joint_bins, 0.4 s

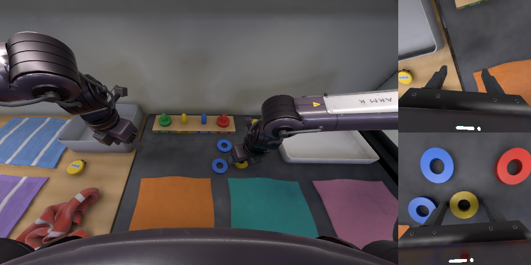R joints 113 47 -121 131 -66 -6 158, 388 -162 15, 17 3 -98, 21 -98 0, 77. L joints 139 59 -123 132 -78 20 139, 383 226 132, 9 -3 -100, -34 -94 0, 73. Torso joints 638. Base. Head 0 52. Camera 130 1 521, 61 0 -79, 0 -100 0

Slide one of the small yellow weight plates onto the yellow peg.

128 128 128 129 128 127 129 114 128 128 128 128 128 128 128 168 128 128 128 128 128 128
